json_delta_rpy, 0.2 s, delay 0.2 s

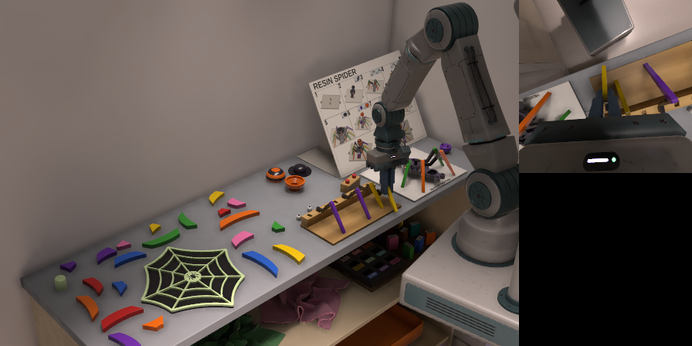R 407 -138 56, -11 5 -99, 42 91 0, 8. Base. Camera -399 1453 1108, 54 -68 -50, -78 -62 0

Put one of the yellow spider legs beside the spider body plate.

{"arm": {"position": {"x": 31.8, "y": -24.2, "z": 12.1}, "rotation": {"roll": 0.9, "pitch": 0.0, "yaw": 12.1}, "grip": 0.00}}
